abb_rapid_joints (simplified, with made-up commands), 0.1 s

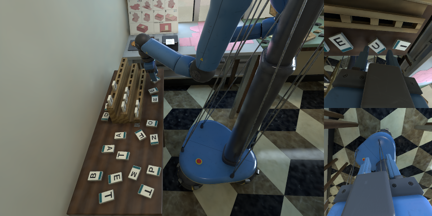R joints -6 -40 114 0 -70 35, 186 -205 804, 7 1 -100, -48 -87 -4, 44. L joints -16 4 96 13 -100 39, 428 60 891, -8 -22 -97, 35 -92 18, 48. Torso joints 787. Base. Camera 26 763 1489, 32 -60 -73, -91 -42 -5
T_ROB_R: MoveAbsJ [-5.7,-40.0,114.1,0.1,-70.0,34.7], v10, fine, tool0;
T_ROB_R: g_MoveTo 43.7;
T_ROB_L: MoveAbsJ [-16.4,3.8,95.7,13.4,-100.0,38.9], v10, fine, tool0;
T_ROB_L: g_MoveTo 48.4;
Set_torso [787.3];
Set_base [0.0,0.0,0.0];

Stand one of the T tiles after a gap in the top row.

T_ROB_L: MoveAbsJ [-11.7,4.7,94.5,21.1,-102.1,58.5], v400, fine, tool0;
T_ROB_L: g_MoveTo 43.7;
Set_base [-0.1,0.1,0.0];
